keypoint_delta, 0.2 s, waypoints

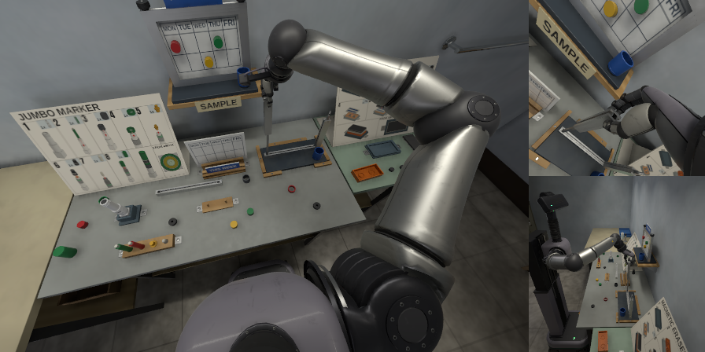R 10 325 453, 0 100 0, -20 0 98, 12, tips 12 26 104, 20 51 106, 5 52 105, -8 35 49. Base. Head -12 59. Camera 1410, 0 86 52, 100 0 0

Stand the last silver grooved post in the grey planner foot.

R500540500497501512502501488t501507498i500495498m500498498r500500500 B500500500
